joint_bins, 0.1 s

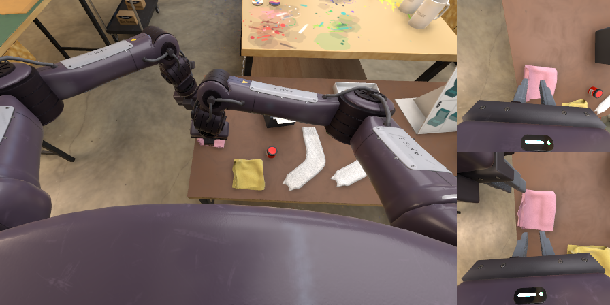R joints 70 6 -86 89 -79 -38 165, 460 88 97, 33 12 -94, 5 -99 -11, 24. L joints 79 34 -90 78 -69 -1 -57, 567 125 96, 8 -24 -97, -17 -96 22, 24. Torso joints 747. Base. Camera 120 5 658, 45 2 -89, 5 -100 0

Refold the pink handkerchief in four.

131 139 125 140 131 136 122 72 128 128 127 129 127 126 129 66 128 128 128 128
